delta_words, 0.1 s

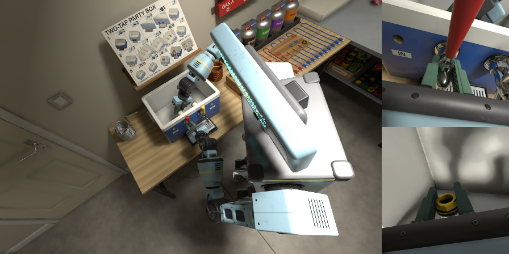R -233 932 610, -43 87 -26, 73 50 47, 30. L -153 916 500, -51 37 78, 83 0 55, 23. Base. Camera 1079, -14 87 46, 99 16 0

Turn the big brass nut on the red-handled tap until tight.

R right 0 tipaway 0 close 30 L left 1 tipaway 0 close 22 B500500500
